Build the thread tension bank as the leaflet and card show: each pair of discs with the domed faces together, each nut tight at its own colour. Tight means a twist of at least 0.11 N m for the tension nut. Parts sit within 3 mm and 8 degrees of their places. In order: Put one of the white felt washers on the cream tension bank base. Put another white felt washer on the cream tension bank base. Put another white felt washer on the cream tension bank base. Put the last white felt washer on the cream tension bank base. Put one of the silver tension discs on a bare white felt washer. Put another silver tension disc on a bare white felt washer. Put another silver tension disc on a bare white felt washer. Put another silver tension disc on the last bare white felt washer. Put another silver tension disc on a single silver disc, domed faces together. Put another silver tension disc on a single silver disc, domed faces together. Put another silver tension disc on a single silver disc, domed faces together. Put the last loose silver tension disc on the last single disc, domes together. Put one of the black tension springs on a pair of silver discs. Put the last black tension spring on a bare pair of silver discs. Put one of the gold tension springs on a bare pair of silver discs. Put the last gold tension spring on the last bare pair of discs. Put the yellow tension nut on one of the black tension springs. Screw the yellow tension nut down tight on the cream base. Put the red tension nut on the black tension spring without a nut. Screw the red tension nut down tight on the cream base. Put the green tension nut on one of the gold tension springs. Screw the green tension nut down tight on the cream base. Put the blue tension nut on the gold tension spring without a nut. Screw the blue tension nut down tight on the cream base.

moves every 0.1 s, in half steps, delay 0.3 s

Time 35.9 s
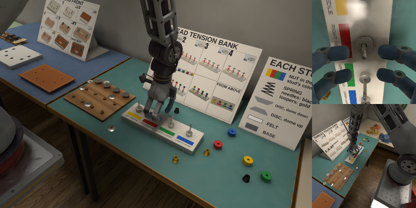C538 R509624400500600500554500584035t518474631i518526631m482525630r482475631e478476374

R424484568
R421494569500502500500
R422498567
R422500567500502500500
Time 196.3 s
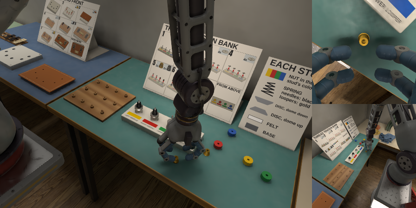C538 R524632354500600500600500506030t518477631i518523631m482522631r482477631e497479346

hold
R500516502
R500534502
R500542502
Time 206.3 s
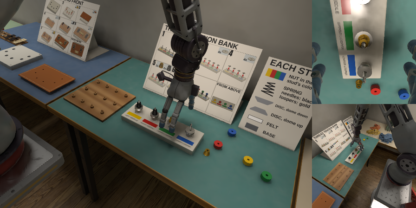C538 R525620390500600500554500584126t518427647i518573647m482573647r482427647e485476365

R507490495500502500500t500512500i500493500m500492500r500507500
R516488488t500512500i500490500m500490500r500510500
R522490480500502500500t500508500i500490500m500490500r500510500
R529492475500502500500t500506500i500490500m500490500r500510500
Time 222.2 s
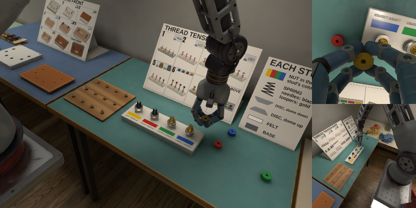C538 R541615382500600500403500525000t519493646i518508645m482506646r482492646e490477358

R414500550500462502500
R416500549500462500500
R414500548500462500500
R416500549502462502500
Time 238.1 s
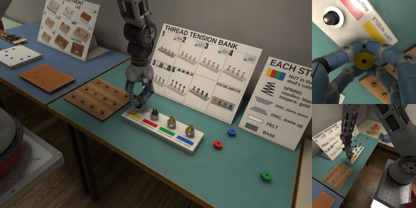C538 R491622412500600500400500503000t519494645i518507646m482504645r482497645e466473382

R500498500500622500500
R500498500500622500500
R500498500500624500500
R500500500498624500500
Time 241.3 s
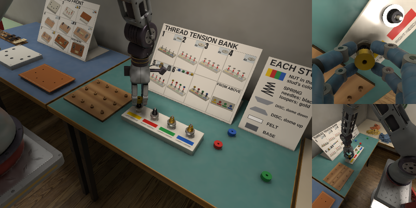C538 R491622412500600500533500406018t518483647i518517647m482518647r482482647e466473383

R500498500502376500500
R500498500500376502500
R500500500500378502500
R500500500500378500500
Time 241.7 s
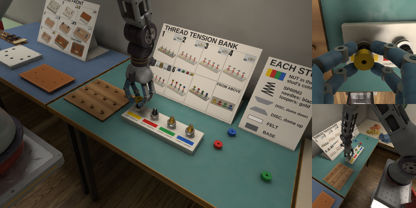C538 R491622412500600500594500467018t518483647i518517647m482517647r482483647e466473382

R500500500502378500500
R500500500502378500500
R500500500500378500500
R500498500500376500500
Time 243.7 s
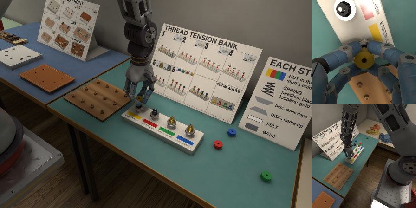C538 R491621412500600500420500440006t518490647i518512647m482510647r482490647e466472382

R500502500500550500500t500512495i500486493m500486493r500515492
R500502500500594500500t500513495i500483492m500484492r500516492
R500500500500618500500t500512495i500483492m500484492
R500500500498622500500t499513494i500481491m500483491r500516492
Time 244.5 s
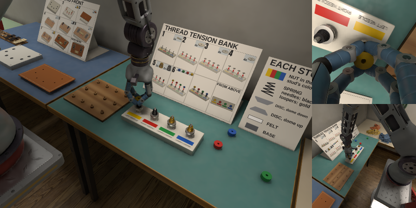C538 R491622412500600500407500536000t520495645i518508646m482506646r482495646e466473383

R500500500500622500500
R500500500500622500500
R500500500498624500500
R500500500498624500500
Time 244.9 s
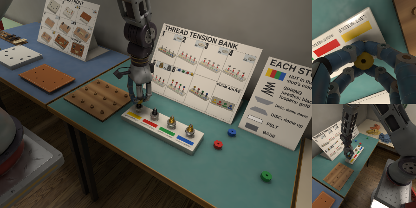C538 R491622412500600500480500598000t520495645i518507645m482506645r482495645e466473382

R500500500500622500500
R500500500500622500500
R500500500500622500500
R498500502500622500500
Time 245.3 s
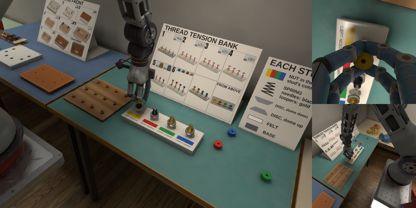C538 R491622412500600500564500577000t520495645i518507645m482506645r482495645e466473382

R498500502500622500500
R500500502498624500500
R500500502498624500500
R500500502500622498500
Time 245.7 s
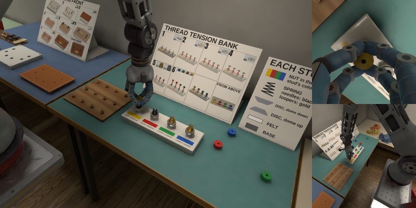C538 R491622412500600500600500499000t520495645i518507645m482506645r482495645e466473382

R500500502500622498500
R500500504500622498500
R500500504500622500500
R500500502500622500500t499512494m500480489
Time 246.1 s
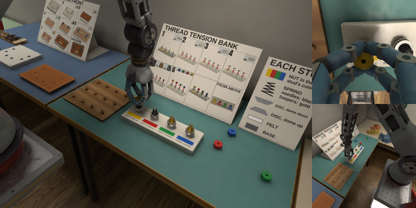C538 R491622412500600500570500429000t520496645i518507645m482506645r482495645e466473382

R502500502498622500500t499506497i500486493m500487493r500513493
R502500502498614500500t499496500i500499498m500500498r500499498
R502500502500574498500t499488502i500508501m500510501r500489501
Rt499487502i500510502m500511502r500488502
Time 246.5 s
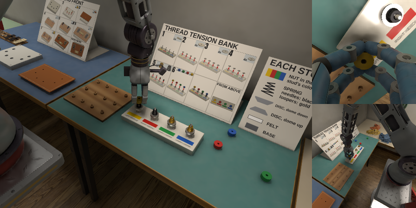C538 R491622412500600500489500401000t520495645i518507645m482506645r482495645e466473382

R502498502500504500500t498488502i500510502m500512502r500487502
Rt499496501i500506501m500506501r500493501
Rt499500500i500501500m500501500r500498500
R500500500500492500500t500502500r500501500
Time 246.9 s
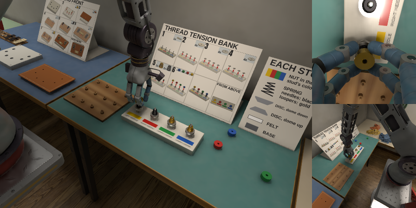C538 R491622412500600500457500410020t518481647i518517647m482518647r482483647e466473382

R500500500500452500500
R500500500500408500500
R500500500502386500500
R500500500502382500500
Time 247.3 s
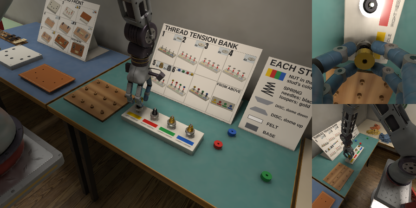C538 R491622412500600500479500402019t518483647i518518647m482518647r482482647e466473382

R500500500502380500500
R500500500500380500500
R500500500500382500500
R500500500500382500500
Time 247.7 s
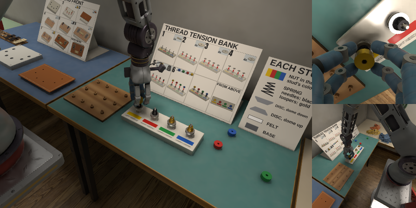C538 R491622412500600500552500414019t518483647i518518647m482517647r482483647e466473382

R500500500500380502500
R500500500500380502500
R500500500502382500500
R500500500502382500500
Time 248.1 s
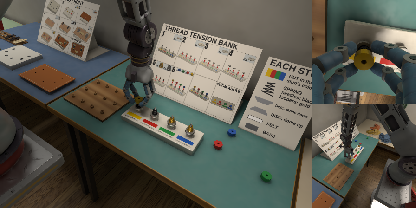C538 R491622412500600500599500484019t518483647i518518647m482517647r482483647e466473383

R500500500500380500500
R500500500500380502500
R500498500500382502500
R500500500502382500500
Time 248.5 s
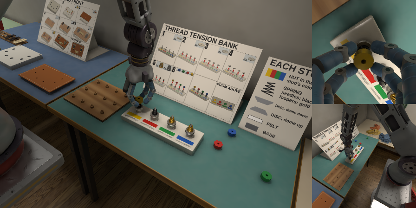C538 R491622412500600500568500573019t518483647i518518647m482517647r482483647e466473383

R500500500502380500500
R500500500500380500500
R500500500500380500500
R500500500500382500500
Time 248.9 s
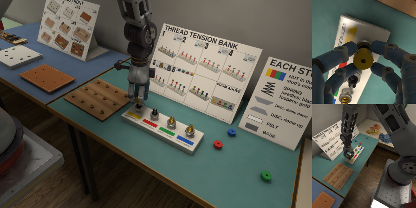C538 R491622412500600500489500599019t518483647i518518647m482517647r482483647e466473382

R500500500500382500500
R500500500500382502500t500502500i500498500m500498500r500502500
R500498500500380502500t500506500i500494500m500495500r500505500
R500500500502388500500m500495500
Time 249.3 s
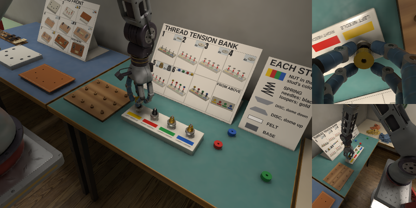C538 R491622412500600500424500565019t518483647i518518647m482517647r482483647e466473382

R500500500502428500500t500506500i500494500m500495500r500505500
Rt500501500i500494500m500495500r500505500
Rt500499500i500494500m500495500r500505500
R500500502i500499500m500494500r500505500
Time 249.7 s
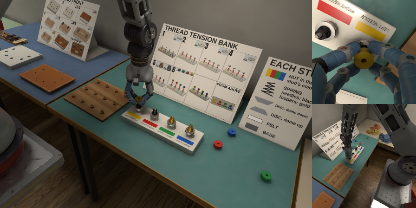C538 R491622412500600500400500495006t518490647i518512647m482512647r482488647e466473382

R500500502500508500500i500500499m500493500r500500499
R500502502500548500500t500505498i500491496m500493497r500506497
R500502500498594498500t500512495i500482492m500486492r500515493
R502502500498616498500t500517492i500475487m500479487r500522488
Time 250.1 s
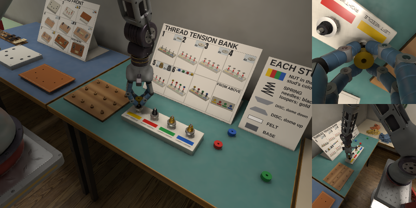C538 R491621412500600500400500497006t518488647i518510648m482509648r482490647e466473382

R502500500500622500500i500476487m500479487r500522488
R502500500500622500500m500480488r500521489
R500498500500622500500i500478488m500480489
R500498500500622500500
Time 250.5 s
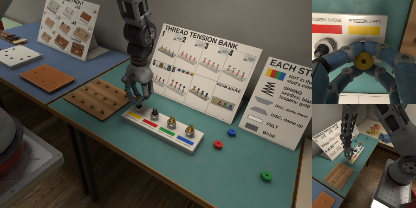C538 R491622412500600500426500567000t519493645i518506646m482506646r482493645e466473383

R500498500498622500500
R500498500498622500500
R500498500500622500500
R500498498500622500500
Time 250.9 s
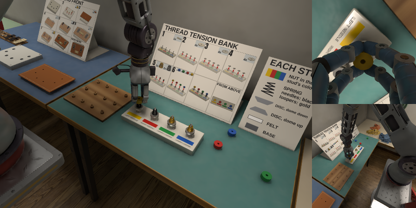C538 R491622412500600500516500599000t519494645i518505645m482506646r482494645e466473383

R498498498498622500500
R498498498498622500500
R498498500500622500500
R498498500500622500500
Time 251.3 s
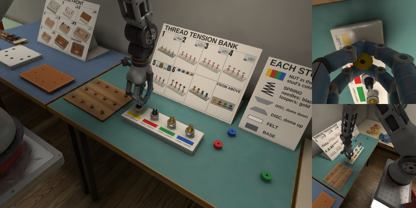C538 R491622412500600500586500550000t520497644i518504645m482506646r482494645e466473383

R498498502498620500500
R498498502498608500500
R500498502500596498500t499510495
R500498502500580498500
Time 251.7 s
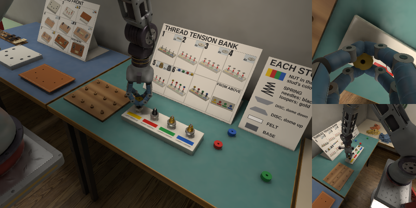C538 R491622412500600500597500476000t520496644i518503645m482504645r482497644e467473382

R500498502500562500500
R500498504500536500500
hold
Rm500480489
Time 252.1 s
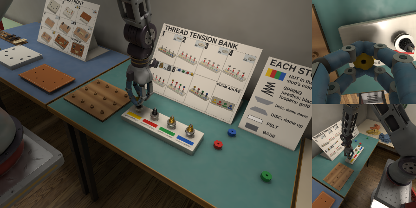C538 R491622412500600500566500425000t520495644i518502645m482505645r482498644e466473383

hold
R500496502500500500500i500482490
R500496502500486500500t499505497i500490494m500488493r500507495
R500496502500472500500t499494501i500506500m500503499r500493501
R500496502500468500500t499486502i500516501m500514501r500483502
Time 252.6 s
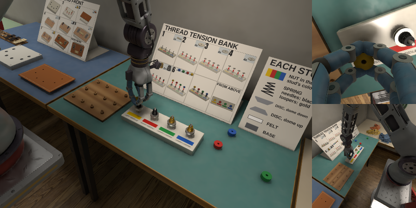C538 R491622412500600500564500423000t520495644i518502645m482505645r482499644e466473383

R500496502500470502500t499484503i500518502m500517502r500482503
R502496502500482502500t499486502i500518503m500518503r500480503
Rt499495500i500510501m500509501
Rt499500500i500502500m500502500r500498500
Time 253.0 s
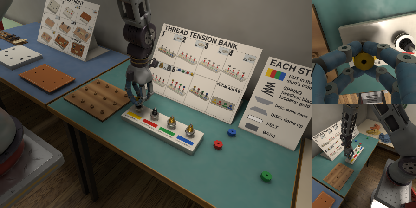C538 R491622412500600500580500440019t519481646i518517646m482517646r482484646e466473383

Rt500502500i500498500m500498500r500502500
R498498500r500503500
R498486500r500502500
R502470498
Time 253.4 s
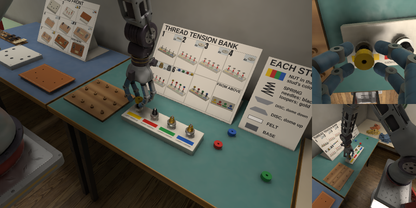C538 R491622412500600500580500440027t518479647i518522647m482522646r482478647e466473383

R513456493
R528450485500498500500
R554458472500488500500
R577472459500476500500
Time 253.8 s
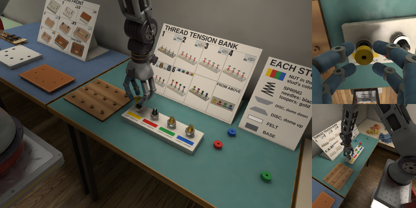C538 R492616411500600500580500440025t518480647i518520647m482520647r482480647e465469379

R590484452500460500500
R592490452502446500500
R592496452502432500500
R592498450500422500500
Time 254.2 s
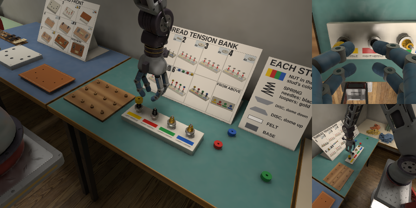C538 R507609404500600500589500455025t518480647i518520647m482520647r482480647e470466371

R592500452500416500500
R592502452500416500500
R592502452500416498500
R590506452500416498500
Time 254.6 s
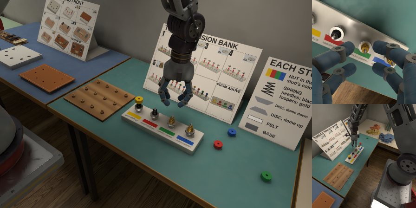C538 R526609394499600500600501507025t518480647i518520647m482520647r482480647e480470363

R590514452502416498500
R588524452502416500500
R580540457500416500500
R569554464500418498500
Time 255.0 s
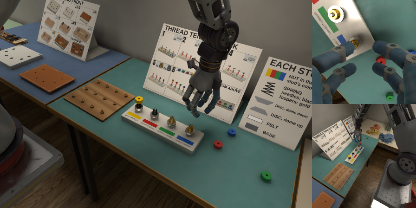C538 R548611382499600501573500569025t518480647i518520647m482520647r482480647e490476357

R547560475500426498500
R526558485500436498500
R511546495500452498500
R504532496500466498500
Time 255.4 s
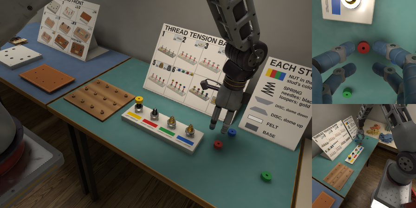C538 R561622376499600500525500597025t518480647i518520647m482520647r482480647e501488353

R502516500500482500500
hold
hold
hold
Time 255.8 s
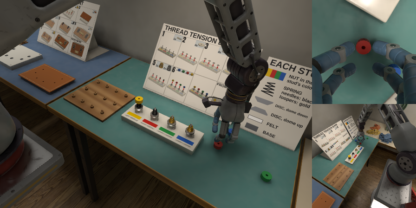C538 R562628375499600500503500600025t518480647i518520647m482520647r482480647e504494354

R498516500
R498534498
R498542498
R500540500
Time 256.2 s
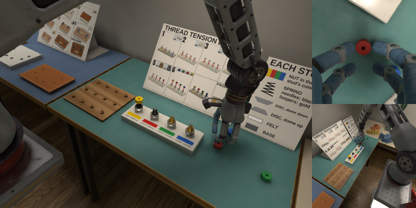C538 R562629375499600500504500600025t518480647i518520647m482520647r482480647e504494354

R500532500
R500526500
R500514500500500498500
hold
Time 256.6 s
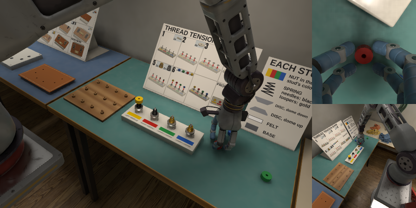C538 R561637375499600500504500600025t518480647i518520647m482520647r482480647e507500355

hold
Rt500502500i500498500m500498500r500502500
Rt500505500i500495500m500495500r500505500
Rt500505500i500495500m500495500
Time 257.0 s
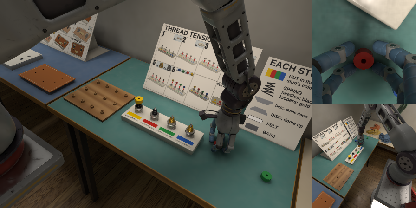C538 R562639375500600500504500600024t518480647i518520647m482520647r482480647e507501355

Rt500505500i500495500m500495500r500505500
Rt500505500i500495500m500495500r500505500
Rt500505500i500495500m500495500r500505500
Rt500505500i500495500m500495500r500505500
Rt500505500i500494500m500495500r500505500
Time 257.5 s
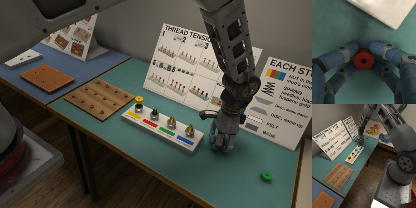C538 R561639375500600500504500600011t518487647i518514647m482514647r482486647e507501355

Rt500505500i500499500m500494500r500501500
Rt500506499m500493499
Rt500503499i500494498m500495498r500505498
Rt500504497i500490496m500492496r500509496
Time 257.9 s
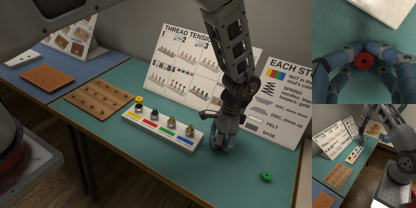C538 R561639375500600500504500600003t518492647i518511648m482510648r482489647e507501355

Rt500505497i500489496m500492496r500510496
hold
Rr500507498
R500498500
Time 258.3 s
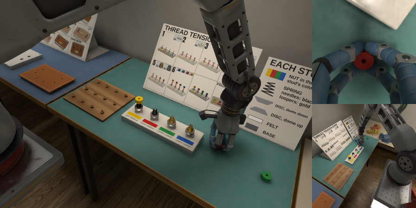C538 R561639375500600500504500600000t519493646i518507646m482507646r482493646e507501355

R500492500
R500484500
R500470500
R496454502500498500500
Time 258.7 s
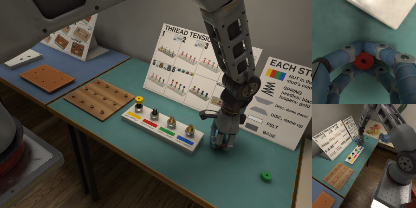C538 R561638375500600500504500600000t519493646i518506646m482507646r482494646e507501355

R487438507500486500500
R474430513500472500500
R455432523500456502500
R438442531500440502500
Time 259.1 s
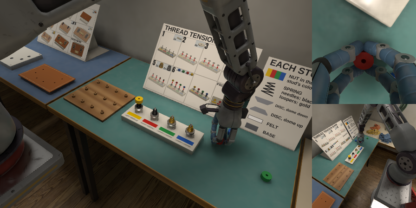C538 R560627376500600500497500600000t519493646i518507646m482507646r482493646e504494354

R425458538500424500500
R417472539500412500500
R415484542500408502500
R415492542500406502500
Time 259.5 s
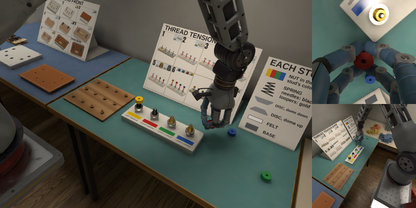C538 R546616382500600500452500588000t519493646i518507646m482507646r482493646e494481357

R415498542502406500500
R413500542502406500500
R415500542500406502500
R417500541500408502500
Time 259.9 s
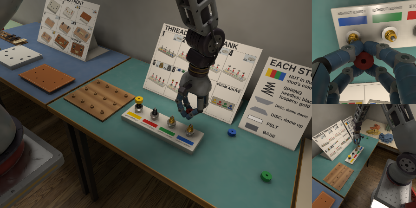C538 R530615390500600500411500545000t519493646i518507646m482507646r482493646e484474363

R430498534502418500500
R442498528502430500500
R459500519500448502500
R472500513500462502500
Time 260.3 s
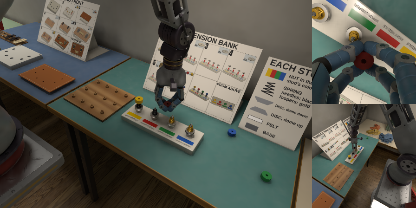C538 R511615399501600500403501475000t519493646i518507646m482507646r482493646e476470369

R487500507500480500500
hold
hold
hold
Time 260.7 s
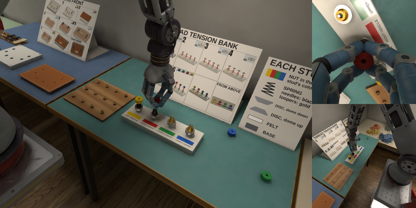C538 R506615401500600500412500453000t519493646i518507646m482507646r482493646e472469372

R500510502
R502518502
R502518502
R500514500
R500512500
